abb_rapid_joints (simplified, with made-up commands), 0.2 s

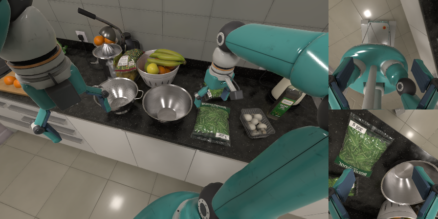R joints 31 -13 107 -17 76 -2, 272 -434 1105, 0 1 -100, 43 90 0, 96. L joints -51 32 56 -13 108 49, 367 -56 1247, 0 0 -100, 0 -100 0, 96. Torso joints 537. Camera 116 -53 1510, 47 -44 -77, -69 -72 0
T_ROB_R: MoveAbsJ [30.9,-12.8,107.4,-17.4,75.8,-2.4], v10, fine, tool0;
T_ROB_R: g_MoveTo 96.0;
T_ROB_L: MoveAbsJ [-51.3,31.9,55.9,-12.8,107.6,49.0], v10, fine, tool0;
T_ROB_L: g_MoveTo 96.0;
Set_torso [537.1];

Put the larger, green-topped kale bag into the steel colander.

T_ROB_R: MoveAbsJ [39.0,-9.1,110.9,-16.8,66.1,-0.8], v300, fine, tool0;
